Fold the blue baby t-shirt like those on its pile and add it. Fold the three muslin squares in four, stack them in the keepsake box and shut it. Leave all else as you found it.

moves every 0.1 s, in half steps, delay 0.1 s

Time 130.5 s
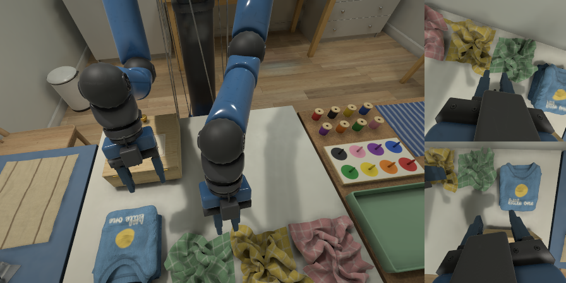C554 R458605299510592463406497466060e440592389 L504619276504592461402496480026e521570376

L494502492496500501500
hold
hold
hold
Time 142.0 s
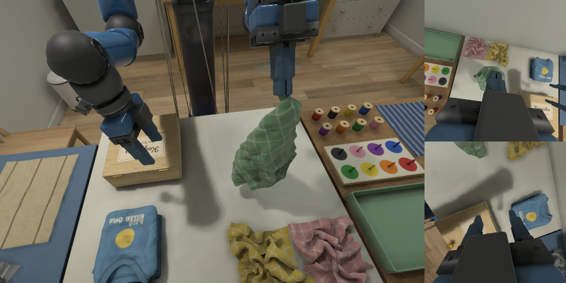C554 R463596316524597490493491401060e437565397 L530558319508579439401500488002e534566413

hold
hold
hold
hold
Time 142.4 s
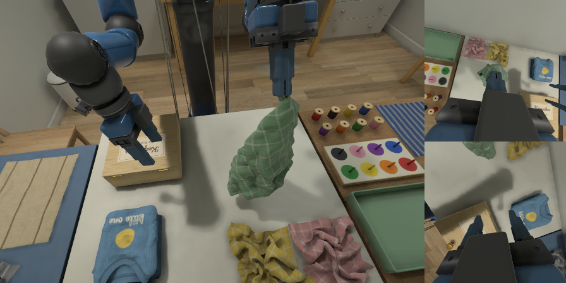C554 R462596316524597490493491401060e437565397 L530558319508579439401500487002e534566413

hold
hold
hold
hold
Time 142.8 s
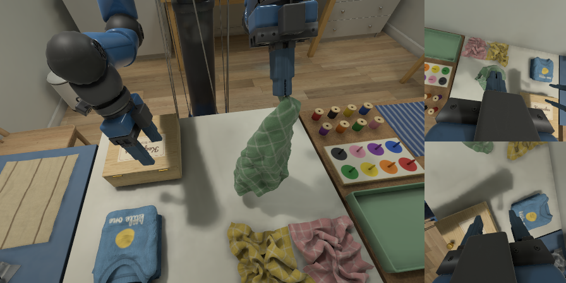C554 R462596316524597490493491401060e437565397 L530558319508579439401500487002e534566413

hold
hold
hold
hold
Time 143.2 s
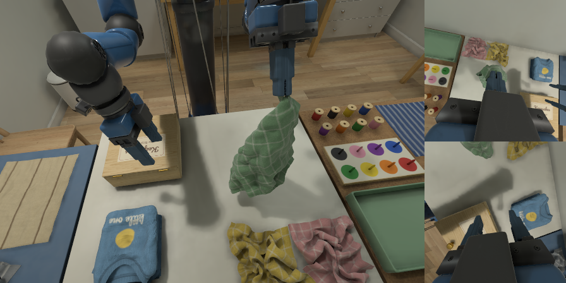C554 R462596316524597490493491401060e437565397 L530558319508579439401500487002e534566413

hold
hold
hold
hold
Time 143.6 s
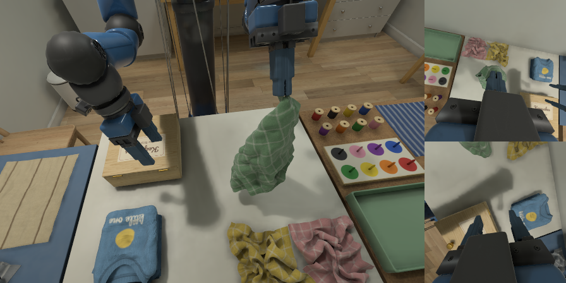C554 R462596316524597490493491401060e437565397 L530558319508579439401500487002e534566413

hold
hold
hold
hold
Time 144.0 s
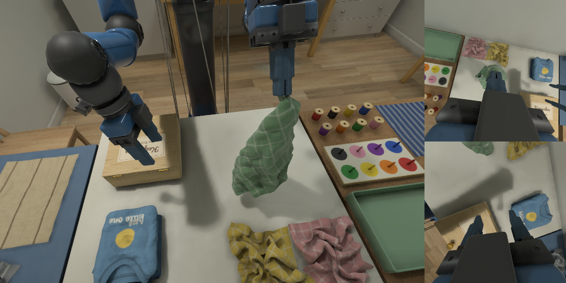C554 R462596316524597490493491401060e437565397 L530558319508579439401500487002e534566413

hold
hold
hold
hold
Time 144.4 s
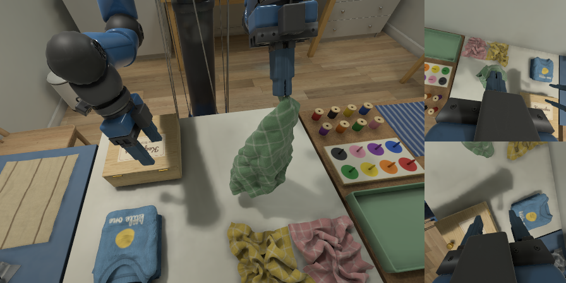C554 R462596316524597490493491401060e437565397 L530558319508579439401500487002e534566413

hold
hold
hold
hold
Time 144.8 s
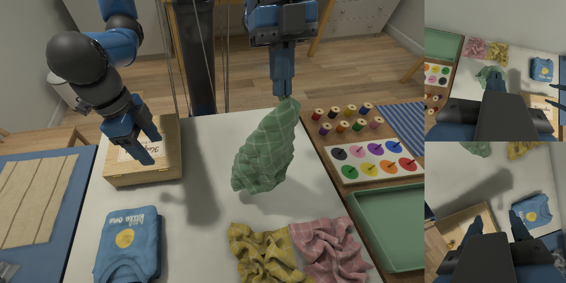C554 R462596316524597490493491401060e437565397 L530558319508579439401500487002e534566413

hold
hold
hold
hold
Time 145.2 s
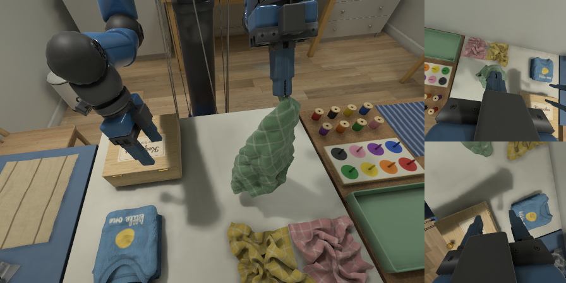C554 R462596316524597490493491401060e437565397 L530558319508579439401500487002e534566413

hold
hold
hold
hold
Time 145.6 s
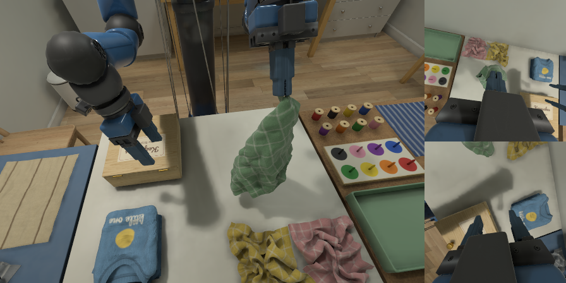C554 R462596316524597490493491401060e437565397 L530558319508579439401500487002e534566413

hold
hold
hold
hold
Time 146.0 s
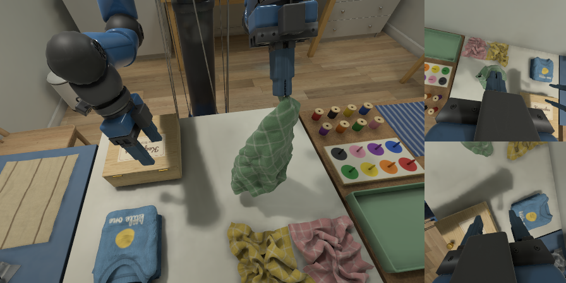C554 R462596316524597490493491401060e437565397 L530558319508579439401500487002e534566413

hold
hold
hold
hold
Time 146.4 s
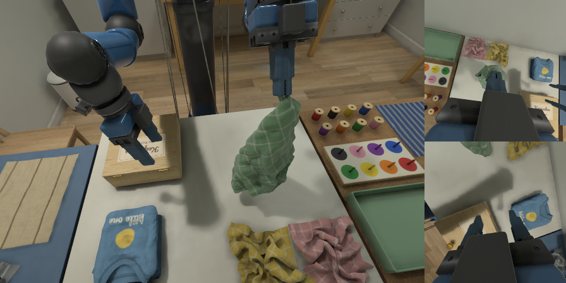C554 R462596316524597490493491401060e437565397 L530558319508579439401500487002e534566413

hold
hold
hold
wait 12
L482504499
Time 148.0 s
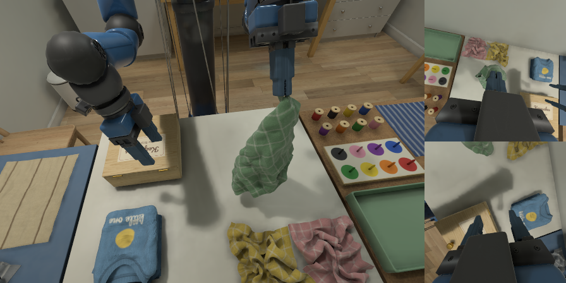C554 R462596316524597490493491401060e437565397 L530558319508579439401500487002e534566413

L462510499
L447512500
L444516500
L454518502498502501500
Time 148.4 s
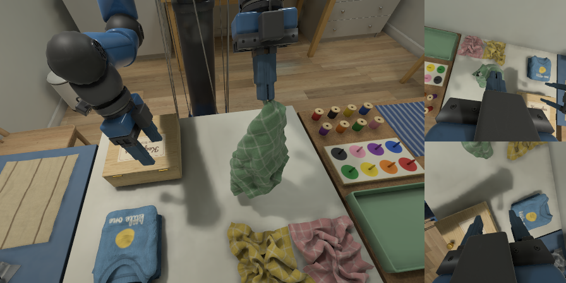C554 R462596316524597490493491401060e437565397 L521561319508579439401501487002e531566413

L468520507
L488526517501500502500
L505532526503500500500
L518538537503500500500
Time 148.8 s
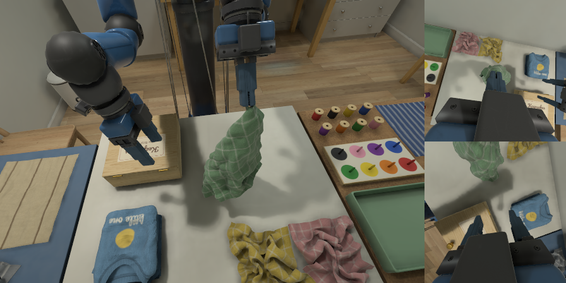C554 R462596316524597490493491401060e437565397 L516566321508579439401500488002e530568417

L522544546503500500500
L525548549503500500500
L525550549504500502500
L525550546506500501500
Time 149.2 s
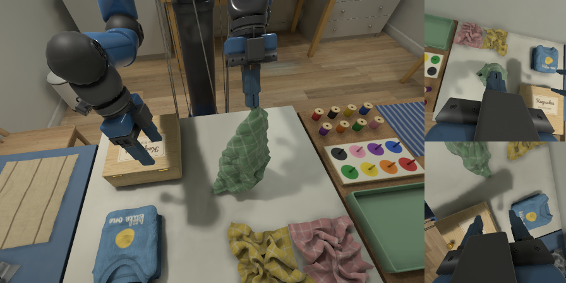C554 R462596316524597490493491401060e437565397 L520575329507580441401500488002e534571429

L526550543506500501500
L523552543506500501500
L524554545506500501500
L526556543506500501500
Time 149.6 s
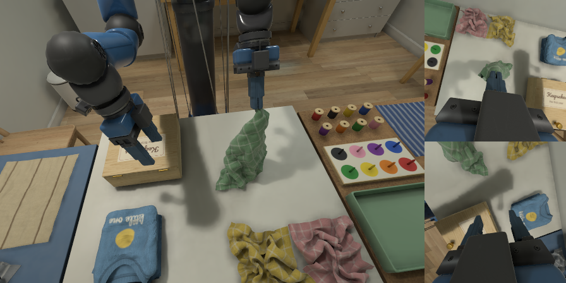C554 R462596316524597490493491401060e437565397 L526588341507583444401500488002e538572442

L526556543506500501500
L528558544504500499500
L528560544504500499500
L527560542506500501500
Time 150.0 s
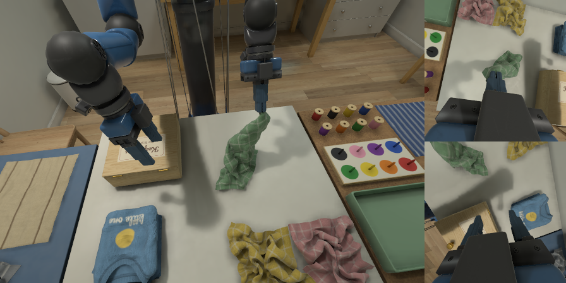C554 R462596316524597490493491401060e437565397 L532601350507585448401500488002e540572456

L527560542506500501500
L527560542506500501500
L527562542506500501500
L529560541506500501500
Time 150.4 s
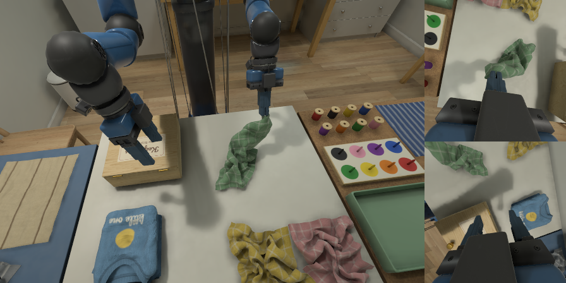C554 R462596316524597490493491401060e437565397 L538614359506587451401500488002e540570466

L526558541506500501500
L526556541507500500500
L526556538507500500500
L526558538507500500500
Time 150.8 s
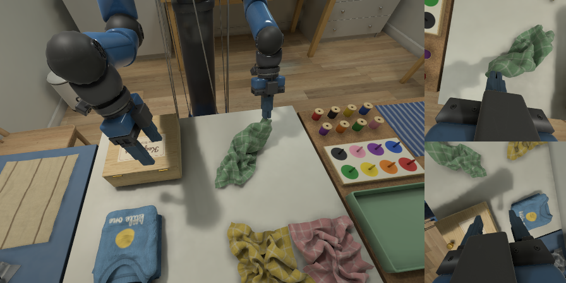C554 R462596316524597490493491401060e437565397 L544627368506589456401500488002e537568473

L528560539508500501500
L528560539508500501500
L528558537508500501500
L524550532508500501500
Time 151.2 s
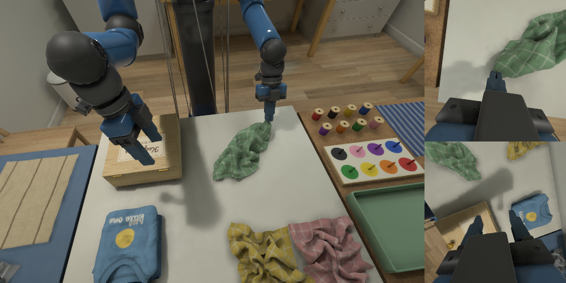C554 R462596316524597490493491401060e437565397 L550640377505592461401500488002e533567476

L518538524508500501500
L510520513
L502506503503500500500
hold
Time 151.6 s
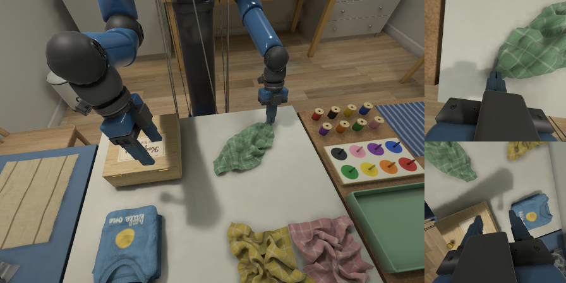C554 R462596316524597490493491401060e437565397 L553647381504594465401500488002e530567474

hold
R515512506502514503496
R529526511505530504491
R539534515505536504500
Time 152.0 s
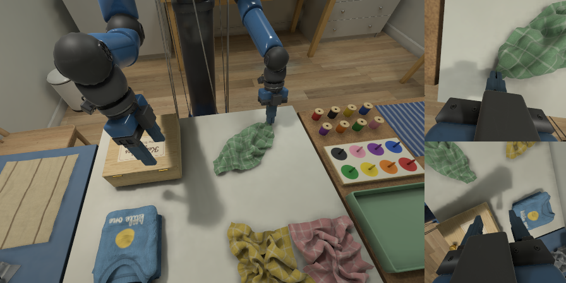C554 R464598317522597489486492401060e437565397 L553647381504594466401500488002e530567474

R543536517506536505486
R549540518506536505500
R552544518505536504491
R553546520507536502500
